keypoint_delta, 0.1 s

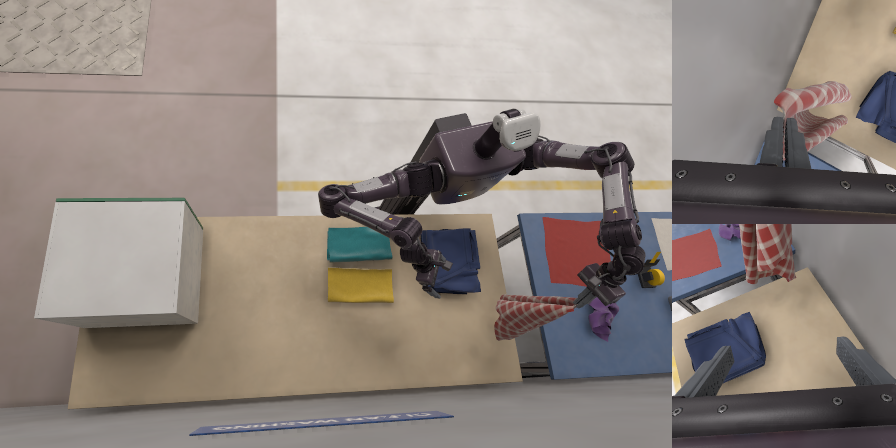R 497 1334 285, 65 73 -23, -32 -1 -95, 109. L 856 1159 186, -12 90 -42, -34 36 87, 2. Base. Camera 2686, 10 94 33, 99 -10 0

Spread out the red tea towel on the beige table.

R519492527520480484507483489 L500501498502498497499501505 B500500500
